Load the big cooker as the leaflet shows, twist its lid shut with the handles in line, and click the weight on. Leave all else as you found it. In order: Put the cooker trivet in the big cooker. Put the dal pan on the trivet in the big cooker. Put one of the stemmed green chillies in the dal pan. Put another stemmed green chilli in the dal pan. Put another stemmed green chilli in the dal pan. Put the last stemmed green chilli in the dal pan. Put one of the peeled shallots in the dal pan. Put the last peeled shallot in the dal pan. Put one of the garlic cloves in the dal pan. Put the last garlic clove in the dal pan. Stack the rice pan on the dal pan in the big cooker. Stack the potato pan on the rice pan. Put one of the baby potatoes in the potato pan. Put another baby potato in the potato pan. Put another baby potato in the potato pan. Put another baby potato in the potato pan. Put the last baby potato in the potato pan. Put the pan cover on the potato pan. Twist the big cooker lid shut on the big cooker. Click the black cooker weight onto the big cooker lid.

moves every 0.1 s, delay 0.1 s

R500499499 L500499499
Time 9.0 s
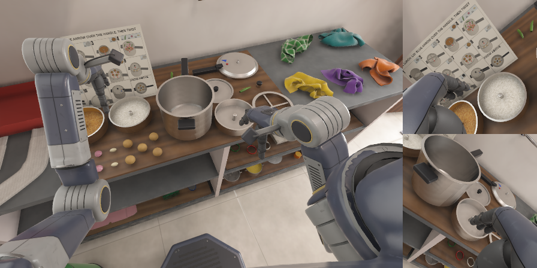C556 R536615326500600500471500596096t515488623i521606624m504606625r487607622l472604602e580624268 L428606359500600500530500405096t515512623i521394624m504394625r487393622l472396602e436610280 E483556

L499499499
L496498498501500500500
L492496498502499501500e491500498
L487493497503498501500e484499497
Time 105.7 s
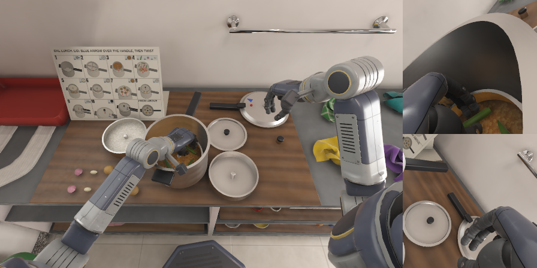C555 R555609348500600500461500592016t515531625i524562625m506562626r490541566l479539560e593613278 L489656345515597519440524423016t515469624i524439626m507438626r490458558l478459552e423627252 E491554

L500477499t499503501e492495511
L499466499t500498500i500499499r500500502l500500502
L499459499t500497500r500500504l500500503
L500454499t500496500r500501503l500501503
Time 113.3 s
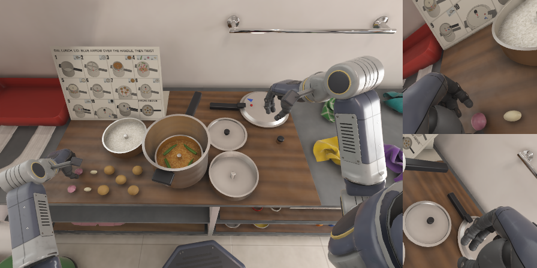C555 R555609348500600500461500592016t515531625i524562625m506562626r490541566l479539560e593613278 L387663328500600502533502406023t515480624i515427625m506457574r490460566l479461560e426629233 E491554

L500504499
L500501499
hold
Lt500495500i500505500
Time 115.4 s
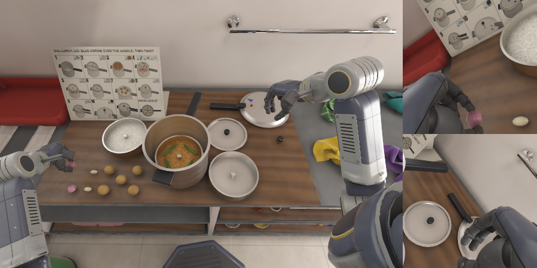C555 R555609348500600500461500592016t515531625i524562625m506562626r490541566l479539560e593613278 L387651328499600502533502406011t515473624i516436626m506457567r490460559l479460554e421627234 E491554

L500498499
Lm500499499r499499499l500499499
hold
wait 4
L510494500499503500500
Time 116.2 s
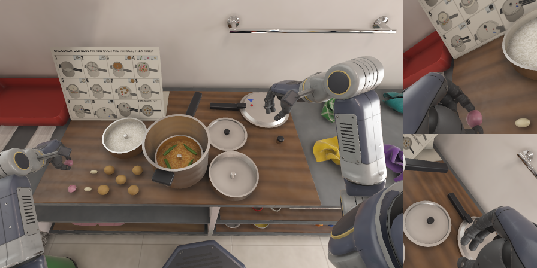C555 R555609348500600500461500592016t515531625i524562625m506562626r490541566l479539560e593613278 L387649328500600502533502406012t515473624i515436626m506456564r490458558l478459552e419627234 E491554

L522487500498508500500
L533481501498512500500
L540478501498514499500e488495505
L545476502497516499500
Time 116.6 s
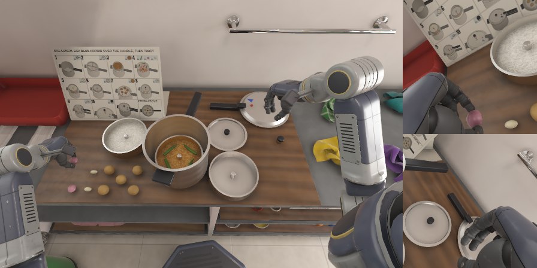C555 R555609348500600500461500592016t515531625i524562625m506562626r490541566l479539560e593613278 L398643328500600500520500402012t515473624i515436626m506456564r490458558l478459552e417626236 E492554

L546475502497517500500
L547474502497517500500
L546474501497517499500
L546475501497517499500e480485526
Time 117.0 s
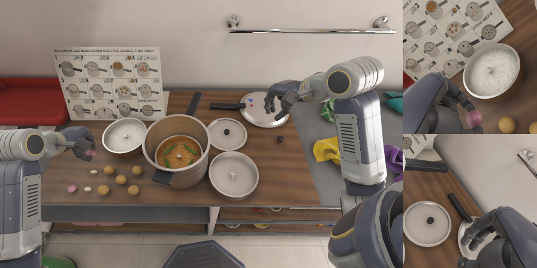C555 R555609348500600500461500592016t515531625i524562625m506562626r490541566l479539560e593613278 L415633329499600496498496400012t515473624i515436626m506456564r490458558l478459552e411623241 E491554

L547476502497517500500e481483530
L548478502498517500500e486483534
L549480502498517500500e492483536
L549486501497517500500e497484536
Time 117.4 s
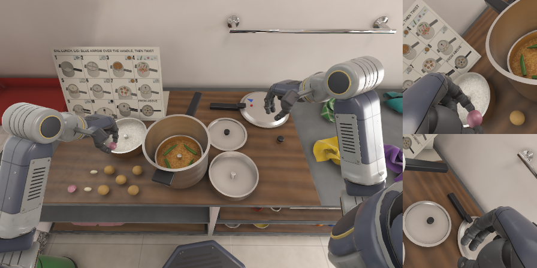C555 R555609348500600500461500592016t515531625i524562625m506562626r490541566l479539560e593613278 L438622330497600492470491405012t515473624i515436626m506456564r490458558l478459552e403614258 E491554

L549492502497517501500
L549500502498518501500
L549508501498518501500
L546519501498516501500
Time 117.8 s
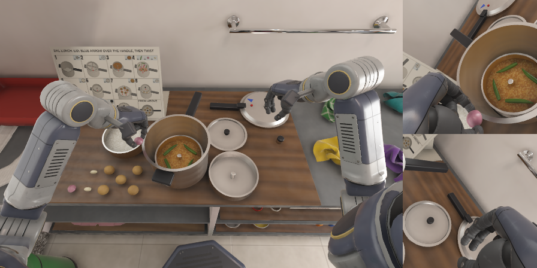C555 R555609348500600500461500592016t515531625i524562625m506562626r490541566l479539560e593613278 L457619331493599489449487415012t515473624i515436626m506456564r490458558l478459552e405610269 E492554

L541529501498515501500
L534538500499513501500e514508503
L527543500500510500500e512510496
L518545500500506500500e510513490
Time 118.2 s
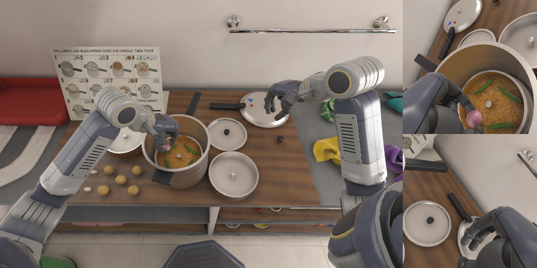C555 R555609348500600500461500592016t515531625i524562625m506562626r490541566l479539560e593613278 L475631332488598488431483430012t515473624i515436626m506456564r490458558l478459552e411611275 E491554

L510544499500503500500e509513486
L504537499e506512486
L501528499
L499519499
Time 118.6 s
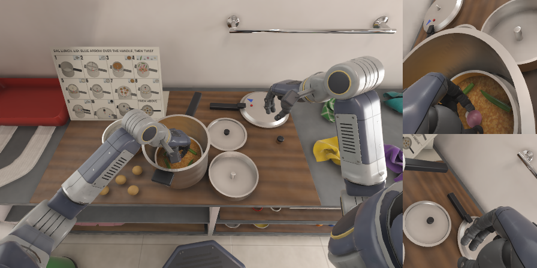C555 R555609348500600500461500592016t515531625i524562625m506562626r490541566l479539560e593613278 L481650332487598488427482434012t515473624i515436626m506456564r490458558l478459552e415617270 E491554

L499512499t500494499i501506499
L499506499500501500500t500498500i500502500
L500502499t500501500i500499500
Lt500502500i500498500
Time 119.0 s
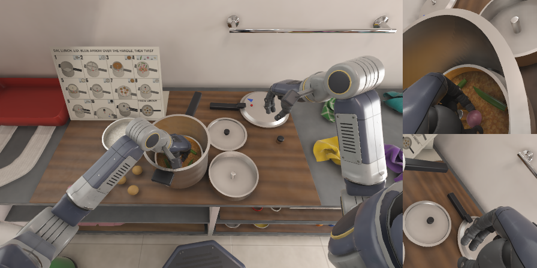C555 R555609348500600500461500592016t515531625i524562625m506562626r490541566l479539560e593613278 L481656332487598488427482435013t515473624i516435626m506456564r490458558l478459552e416618267 E491554

Lt500503500i500496500
hold
hold
Lt501500500i500497500
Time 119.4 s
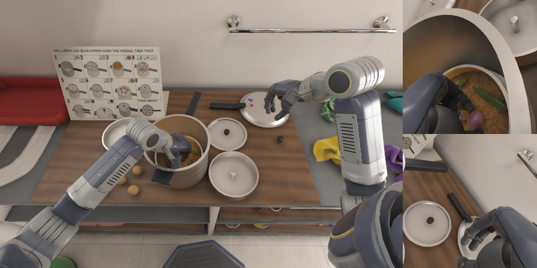C555 R555609348500600500461500592016t515531625i524562625m506562626r490541566l479539560e593613278 L481656332487598488426482435017t515476625i516433626m506456564r490458558l478459552e416618267 E491554

hold
Lt500499500
Li500498500
hold
Li499498500
